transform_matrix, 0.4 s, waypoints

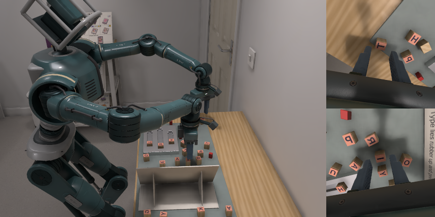R 497 -215 70, 0 0 -100, -6 -100 0, 35. L 595 88 69, 1 0 -100, -89 -45 -1, 36. Base. Camera 373 -1108 751, 3 88 -48, 100 -5 -3
right matrix: 0.998 -0.061 -0.004 0.497 -0.061 -0.998 0.001 -0.215 -0.004 -0.001 -1.000 0.070; gripper: 0.035
left matrix: 0.455 -0.891 0.005 0.595 -0.891 -0.455 0.003 0.088 0.000 -0.006 -1.000 0.069; gripper: 0.036
base: 0.000 0.000 0.000

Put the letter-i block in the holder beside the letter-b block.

right matrix: 0.997 -0.078 -0.003 0.495 -0.078 -0.997 0.001 -0.214 -0.003 -0.001 -1.000 0.035
left matrix: 0.455 -0.890 0.005 0.595 -0.890 -0.455 0.003 0.088 0.000 -0.006 -1.000 0.069
